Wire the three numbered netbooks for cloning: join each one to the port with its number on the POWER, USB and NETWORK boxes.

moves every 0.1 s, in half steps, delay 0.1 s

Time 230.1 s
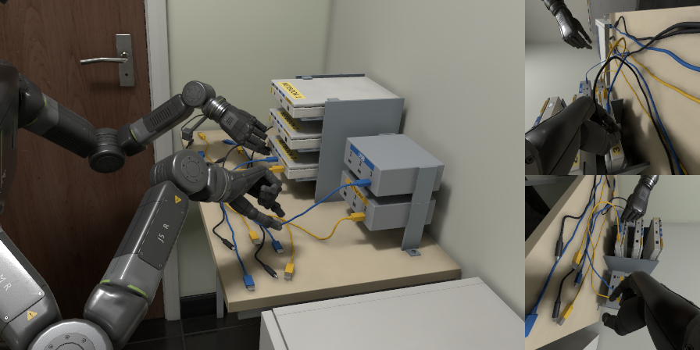C527 R511617436578562491517493598012t515527625i515566625m506543574r490540566l479539559e448617348 L506625528579558518472509596000t516461623i518447625m506455563r490457556l478458551e398637543

Lt500505500i499491500m500502503r500502504l500501501
Lt500506501i498489501m500502507l501502505
Li497488501m500501508r500502507l500501504
Lt499503501i497492501r500500504l500501503
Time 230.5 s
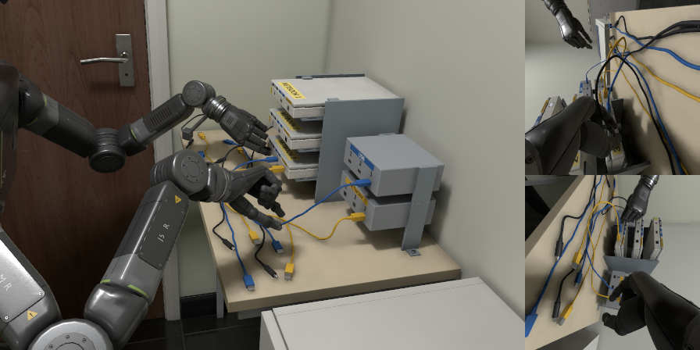C527 R511617436578562491517493598012t515527625i515566625m506543574r490540566l479539559e448617348 L506624528579558518472509595004t516466624i516437625m507457569r490459560l478460555e398637543

Li499500500m500500505r500500504l500500502
Lt499501500i500503500m500500502r500500502
Lt500501500i500504500m500500502r500500502l501500502
Li500502500m500500502r500500502
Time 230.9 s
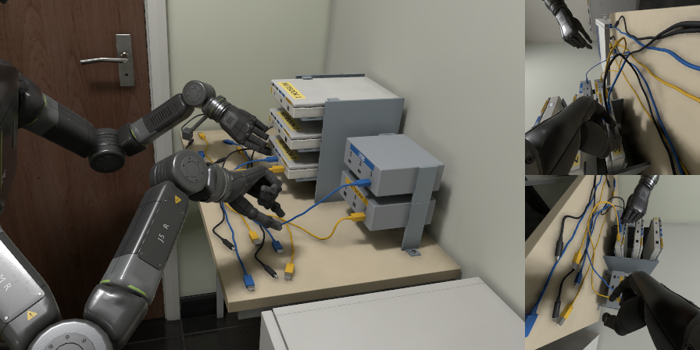C527 R511617436578562491517493598012t515527625i515566625m506543574r490540566l479539559e448617348 L506625528579558518472509595006t515468624i515437625m507457573r490459564l478460557e398637543

Ll500500502
Lr500501501
Lr500501501
L496496498
L491496496l501501501
L487498495
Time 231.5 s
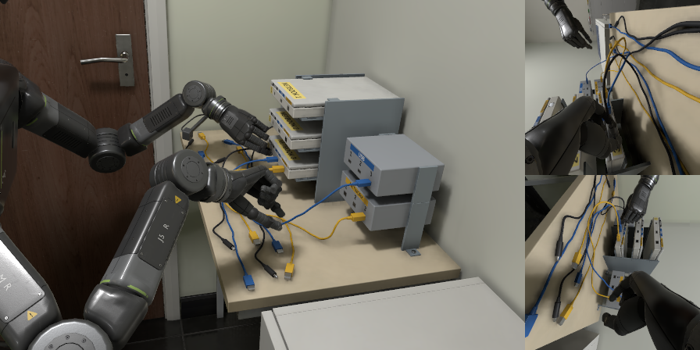C527 R511617436578562491517493598012t515527625i515566625m506543574r490540566l479539559e448617348 L506625527579558518472509595006t515468624i515438625m507457574r490460566l478460559e398637543

L487498495
L487498495
hold
L494498498
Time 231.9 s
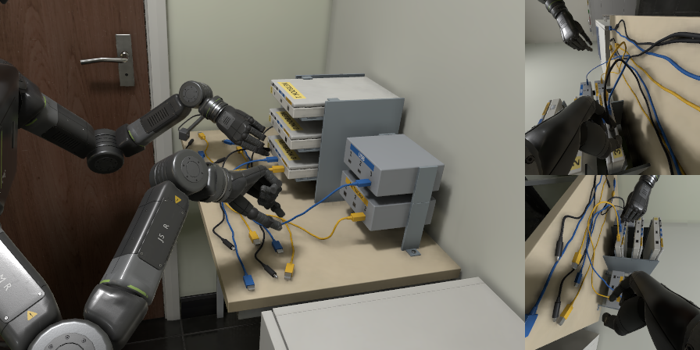C527 R511617435578562491517493598012t515527625i515566625m506543574r490540566l479539559e448617348 L504625526579558518472509596006t515468624i515438625m507457574r490460566l479461560e396638543

hold
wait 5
L499498497
hold
hold
